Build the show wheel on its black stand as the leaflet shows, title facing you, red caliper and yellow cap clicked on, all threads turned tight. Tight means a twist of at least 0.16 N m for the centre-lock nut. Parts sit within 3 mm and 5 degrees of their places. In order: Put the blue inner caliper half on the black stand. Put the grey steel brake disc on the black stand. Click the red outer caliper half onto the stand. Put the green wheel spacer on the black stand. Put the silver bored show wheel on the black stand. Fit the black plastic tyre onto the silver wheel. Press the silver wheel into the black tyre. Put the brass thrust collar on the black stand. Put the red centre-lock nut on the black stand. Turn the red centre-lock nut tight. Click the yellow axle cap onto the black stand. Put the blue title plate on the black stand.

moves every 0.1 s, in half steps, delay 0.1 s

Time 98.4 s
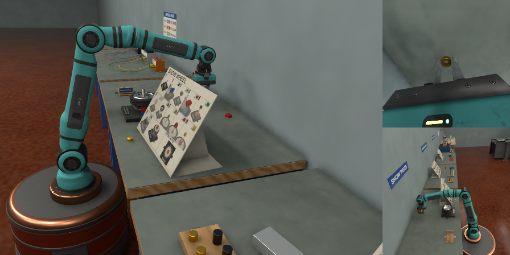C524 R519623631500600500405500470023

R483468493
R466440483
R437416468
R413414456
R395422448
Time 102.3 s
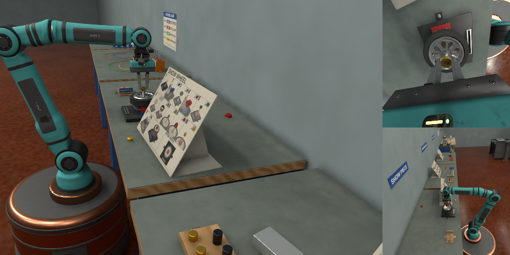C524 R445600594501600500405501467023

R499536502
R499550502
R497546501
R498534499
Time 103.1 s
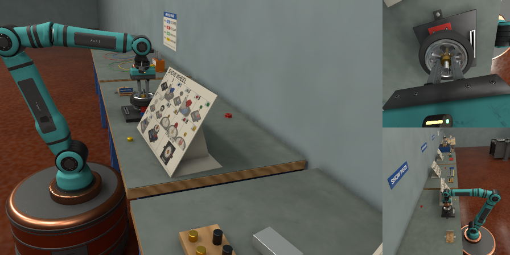C524 R445609594500600500405501467023

hold
hold
hold
R499494502
R499468502
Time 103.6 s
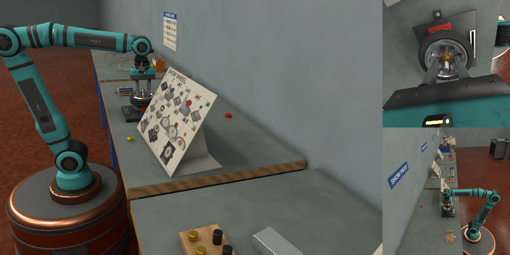C524 R445609594500600500405500467039

R502436501
R519410500
R542400500500498500516
R580416502
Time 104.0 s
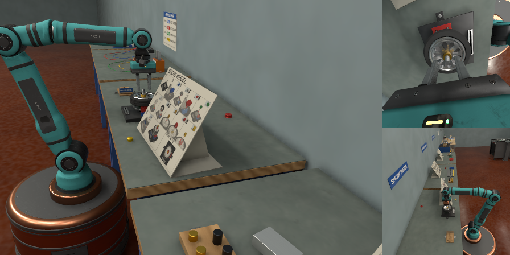C524 R447600594501600501405501467039

R609440504
R630468504498498499500
R641486503
R643500504498496499500
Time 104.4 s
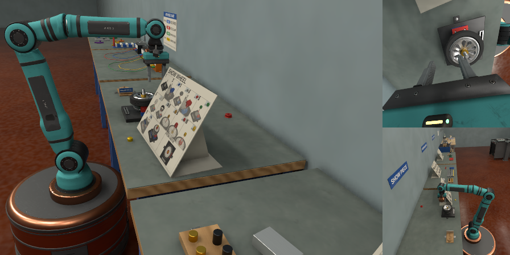C524 R467590594500600500406500466055

R643510505
R641516505
R640522503500498500500
R638526503
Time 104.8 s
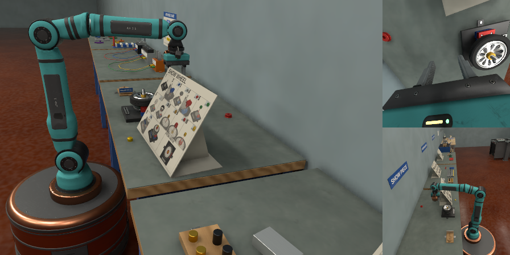C524 R490592595500600500406500465055

R638532503
R636536503501496498500
R634542502
R632546502
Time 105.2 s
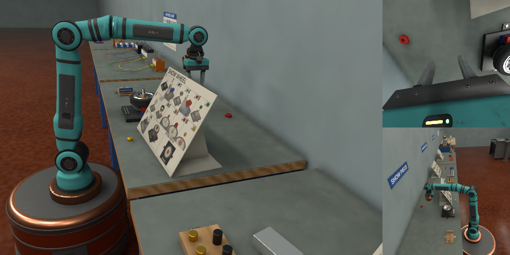C524 R509597595500600500407500464055

R630552502
R629558502501498498500
R625566500
R614576501500498500500
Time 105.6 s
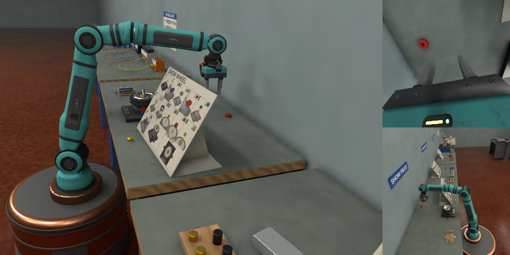C524 R531606596500600500407500462055

R601584500
R575584501
R548574500501498498500
R523548501
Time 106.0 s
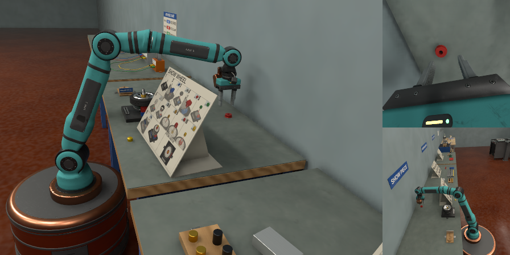C524 R548621596499600500408499462055

R507524499
hold
R498500499
hold
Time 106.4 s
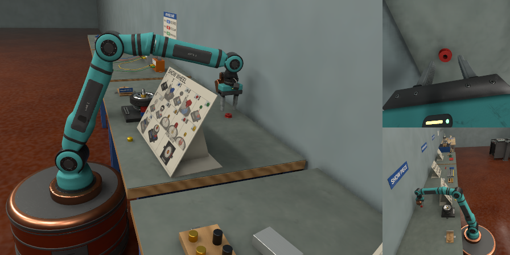C524 R549625596500600501408500461055

hold
R501510498498506499500
R504524495498512499500
R504538495500512500500
R501540496
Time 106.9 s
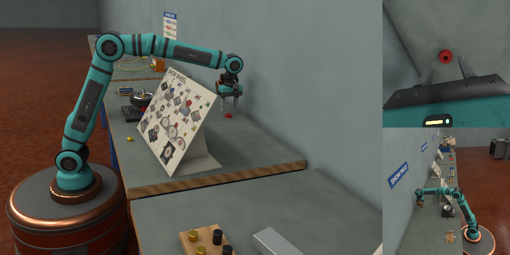C524 R549627596500600500406500465055

R499528497
hold
hold
R498498499500500500466
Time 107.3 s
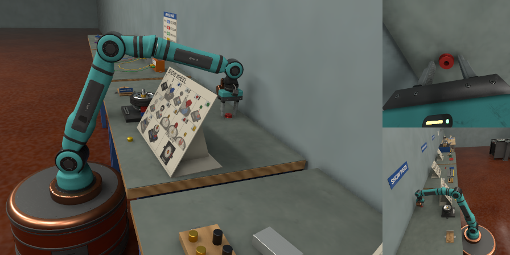C524 R550632595500600500406500467055

hold
hold
hold
R497494501
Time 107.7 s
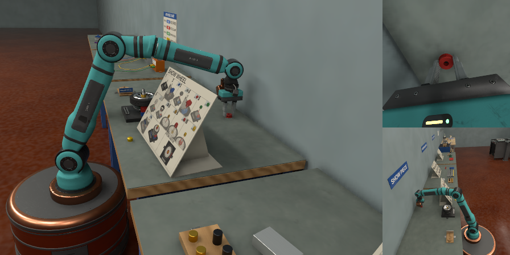C524 R550632595500600500406500467032

R496480501
R496462499
R496448499
R498446499
R498460499
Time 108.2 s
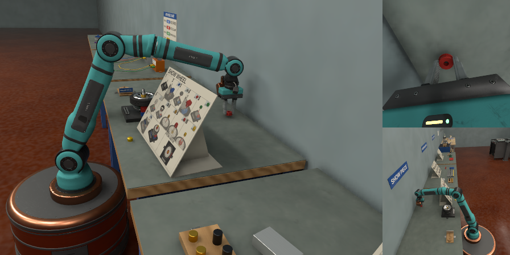C524 R549627595500600500406500467032

R498476499
hold
hold
hold
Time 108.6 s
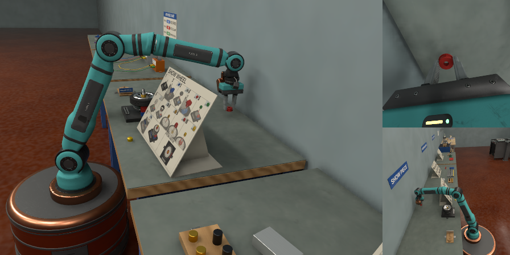C524 R550623596500600500406500467032

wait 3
R496496499
hold
hold
R485466499
R469436498500498500500
R439408498501494498500
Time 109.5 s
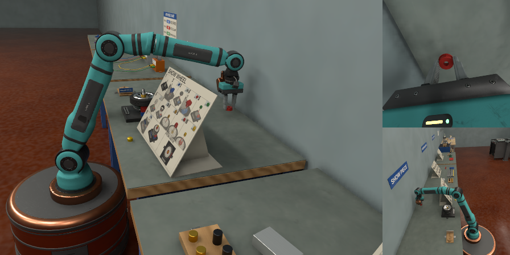C524 R549621595500600500406500467032

R410404497500492500500
R388410497500490500500
R373420497500490500500
R366432496500490500500
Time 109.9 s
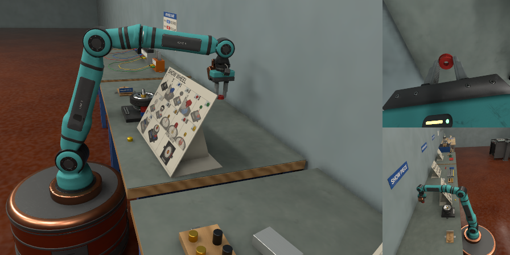C524 R535607595500600500407500462032

R361440496500488500500
R357448497499488502500
R357452497499488502500
R355458498499488502500
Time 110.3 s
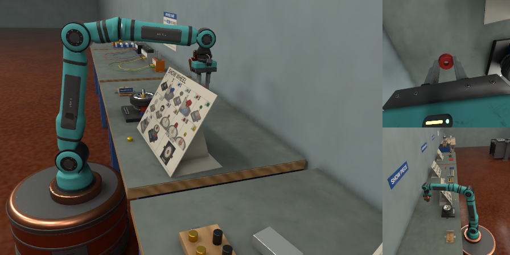C524 R513598595501600500410501457032

R354462497502488501500
R351466498502488501500
R352470498502488501500
R351476497499488502500
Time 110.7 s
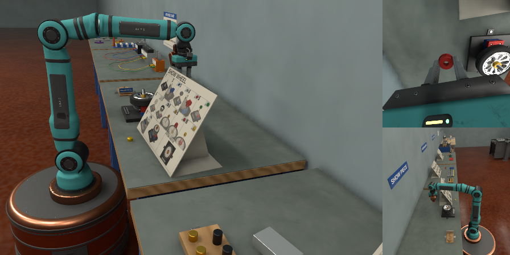C524 R490592594500600501413501451032

R350480496499488502500
R349488498499488502500
R350494498502488501500
R354510498502488501500
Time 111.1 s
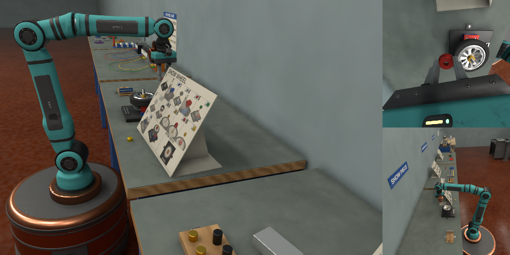C524 R467589594500600500417500445032

R367526497502488501500
R402542497
R441548499
R474538501
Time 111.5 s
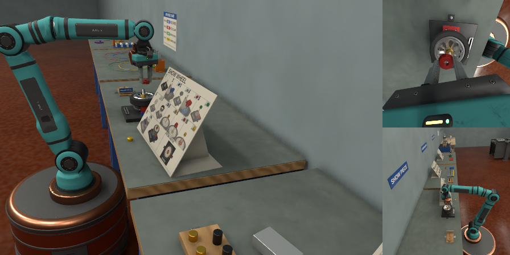C524 R447594594500600501420501440032

hold
hold
hold
hold
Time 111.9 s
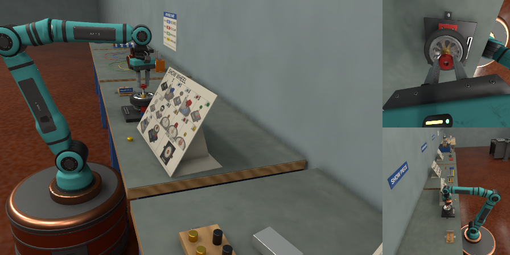C524 R445598594500600501420500440032

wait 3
R499500502
hold
hold
R499502502498498499500
R499508502
R499514502
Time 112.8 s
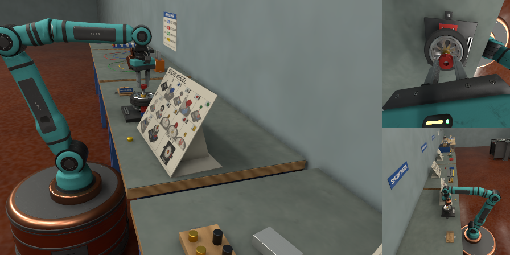C524 R445598594500600501420500440032

R499516502
R497512500
hold
hold
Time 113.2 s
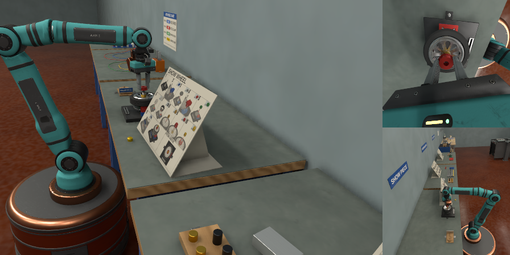C524 R445601594500600500421500439032

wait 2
R499506502
R499514502
R499520502
R499520502
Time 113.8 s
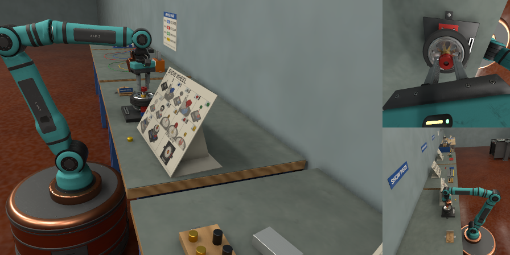C524 R445602594500600500421500439032

R497514500
R497508500500508500500
R499502502500548500500
R499502502500592500500
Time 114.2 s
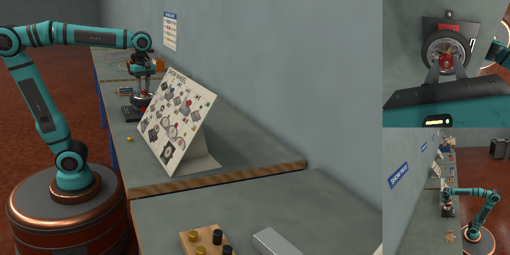C524 R445604594500600500420500440032

R499502502500628500500
R499502502500644500500
R499502502500650500500
R498502500500652500500
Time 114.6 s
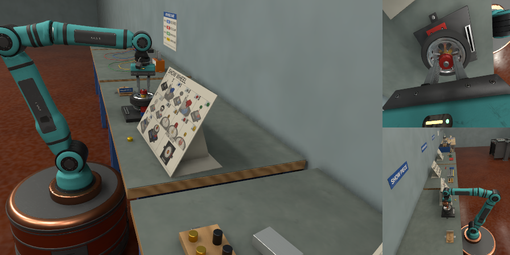C524 R445605594500600500400500493032

R498502500500652500500
R498502501500650500500
R498502501500648500500
R499502501500646500500
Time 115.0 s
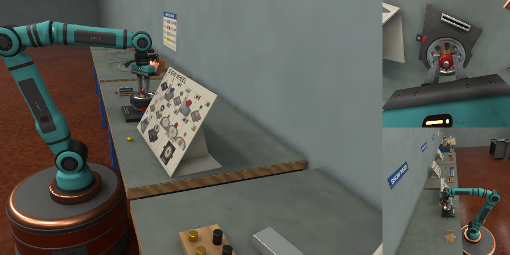C524 R445605594500600500428500569032

R499502502500646500500
R497502501500644500500
R498502502500646500500
R498502500500646500500
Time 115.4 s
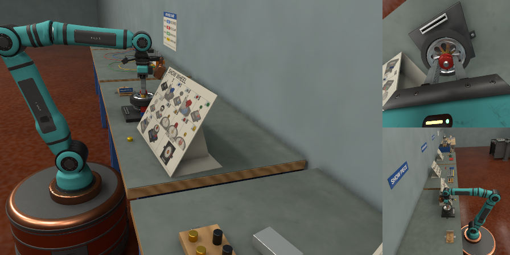C524 R446605594500600500499500600032

R498502500500646500500
R498502501500646500500
R498502501500644500500
R499502501500646500500
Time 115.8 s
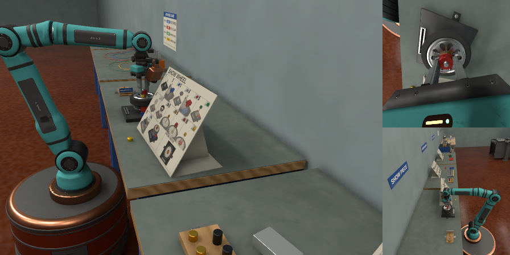C524 R445605594500600500571500570032

R499502502500646500500
R497502501500646500500
R498502502500648500500
R498502502500650500500
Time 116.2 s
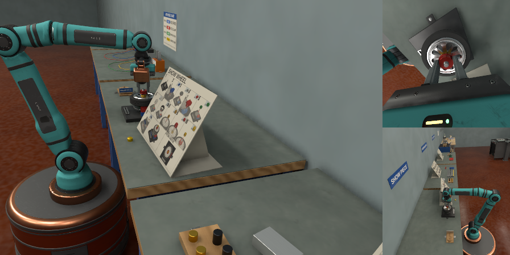C524 R445605594500600500599500488032

R498502502500652500500
R498502501500636500500
R498502501500592500500
R499502501500548500500
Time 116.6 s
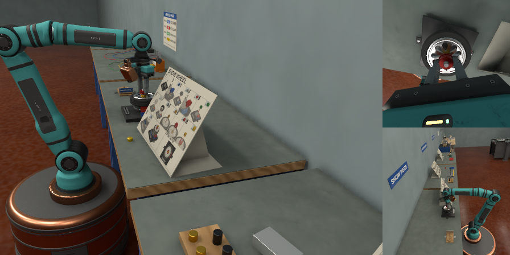C524 R445605594500600500567500426032

hold
hold
hold
R499502502500502500511
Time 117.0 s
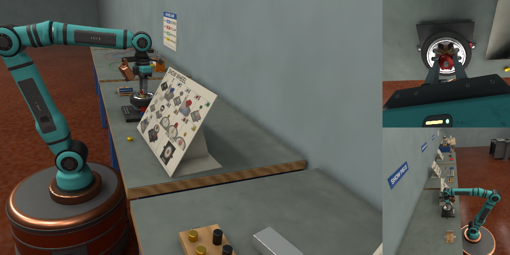C524 R445605594500600500550500413032

hold
hold
hold
R497498501500496500500
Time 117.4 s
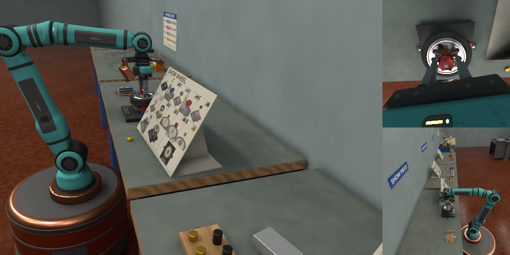C524 R445605594500600500549500413043

R497496501500462500500
R499494502500418500500
R499494502501382498500
R499496502500362500500
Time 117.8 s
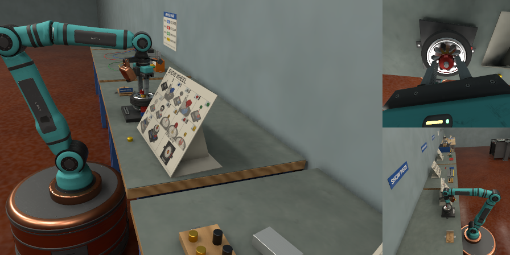C524 R445605594500600500569500428043

R497498500500356500500
R498498501500354500500
R498498501500354500500
R498498500500354498500
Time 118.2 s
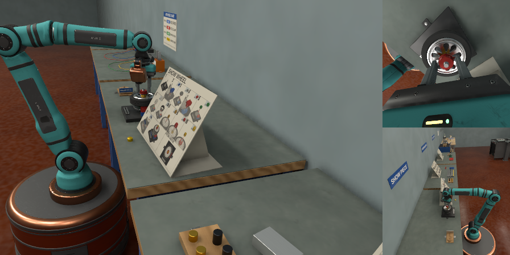C524 R445605594500600500600500499043

R498498500500354498500
R498498499501354498500
R497498501500352500500
R499498502500352500500
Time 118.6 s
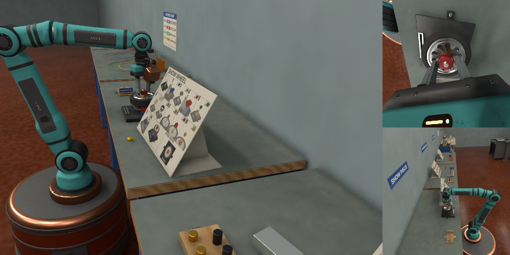C524 R445605594500600500562500579043

R498498501500352500500
R498498501500354500500
R498498501500354500500
R498498500500354500500
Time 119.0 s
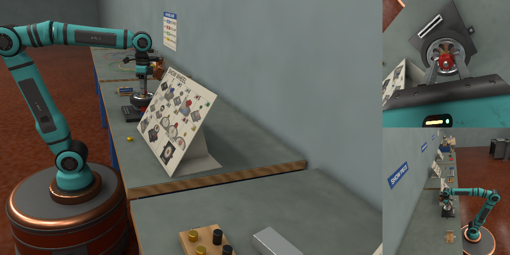C524 R445605594500600500495500600043

R498498500500354500500
R497498501500354500500
R497498501500354500500
R499498501500354500500
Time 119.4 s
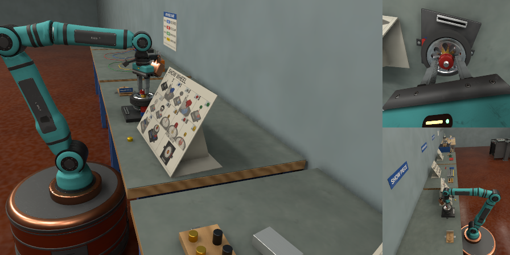C524 R445605594500600500424500565043

R498498501500352500500
R498498501500352500500
R498498500500352500500
R498498500500354500500
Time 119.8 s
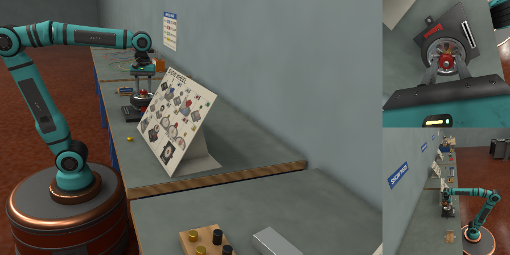C524 R445605594500600500401500489043

R498498500500354500500
R497498501499376502500
R499498502499408502478
R499498501499446501500
